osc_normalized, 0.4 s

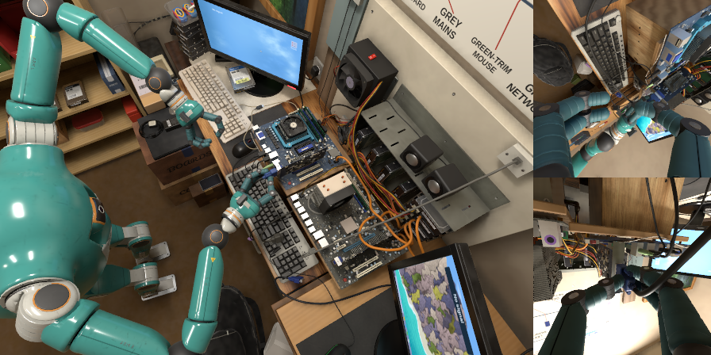R 671 -72 1000, 85 52 -4, -52 84 -14, 3, tips 0 -5 140, 12 13 147, -12 17 147. L 554 107 1002, 43 -64 -63, 81 -4 59, 30, tips 0 24 130, 12 -23 131, -12 -23 131. Base. Camera 530 -395 1776, 16 38 -91, 94 -34 2

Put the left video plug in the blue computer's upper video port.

[0.026, -0.005, 0.005, -0.001, 0.001, -0.004, 1.00, 0.000, 0.000, 0.000, 0.000, 0.000, 0.000, 0.000, 0.000, 0.000, 0.000, 0.000, 0.000, 0.000, 0.000, 0.000, 0.53, 0.000, 0.000, 0.000, 0.000, 0.000, 0.000, 0.000, 0.000, 0.000, -0.002, 0.000, 0.000]
